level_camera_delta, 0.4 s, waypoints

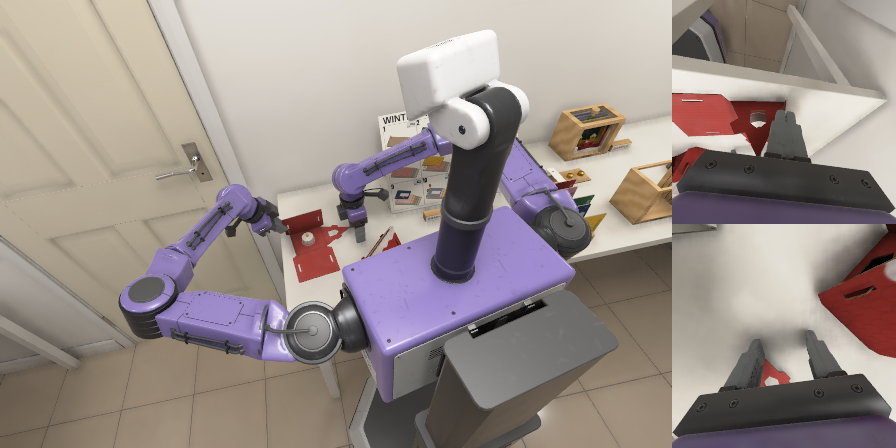R -24 811 696, 3 100 -1, 28 -2 -96, 56. L -249 772 695, 35 89 30, -28 -21 94, 1. Base. Camera 829, -8 74 67, 99 11 0

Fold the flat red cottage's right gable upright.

R490469498500499501501 L502501501500499501499 B500500500
